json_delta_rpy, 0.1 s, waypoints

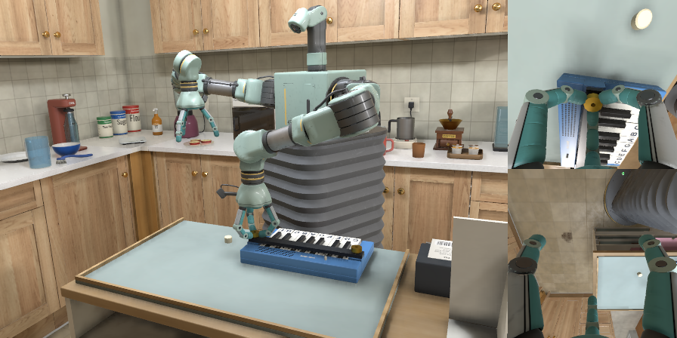R 375 -253 277, 0 0 -100, 0 100 0, 142, tips 0 -82 147, 71 41 147, -71 41 147. L 437 216 62, 0 0 -100, -36 -93 0, 20, tips 0 19 131, 16 -9 132, -16 -8 132. Base. Camera 1024 1130 505, -53 -82 -23, -83 55 -4

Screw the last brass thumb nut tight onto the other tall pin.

{"right": {"position": {"x": -0.5, "y": 0.3, "z": 0.2}, "rotation": {"roll": 0.0, "pitch": -0.1, "yaw": 0.0}}, "left": {"position": {"x": -0.6, "y": -0.3, "z": 0.4}, "rotation": {"roll": -0.1, "pitch": 0.1, "yaw": -48.4}, "grip": 0.04, "thumb": {"thumb_x": 0.0, "thumb_y": -4.0, "thumb_z": -2.1}, "index": {"index_x": -4.6, "index_y": 4.0, "index_z": -3.1}, "middle": {"middle_x": 5.4, "middle_y": 3.1, "middle_z": -3.4}}, "base": {"forward": -0.3, "left": -0.1, "turn_left": 0.0}}
